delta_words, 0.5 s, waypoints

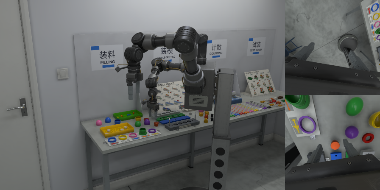R 82 766 1983, 0 100 1, -57 -1 82, 66. L -45 374 1297, 0 100 0, 27 0 96, 110. Base. Camera 1660, 0 28 96, 100 0 0

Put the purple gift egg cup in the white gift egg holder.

R right 126 up 10 away 159 cw 16 L right 0 tipaway 0 B500500500
